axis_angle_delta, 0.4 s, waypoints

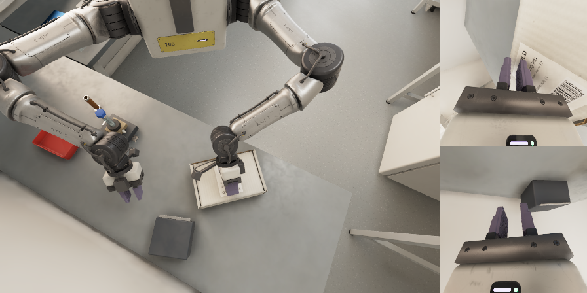R 611 -244 906, 64 3 -77, -5 100 0, 27. L 646 66 901, 71 4 -71, -70 -4 -71, 13. Base. Camera 723 7 1570, -32 7 -95, 17 98 1

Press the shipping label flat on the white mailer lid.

right position: -0.1 -0.1 0.0
left position: -3.8 -0.2 -0.5; rotation: 0.11 0.98 -0.18 0.3; gripper: 1.4
base: 0.0 0.0 0.0
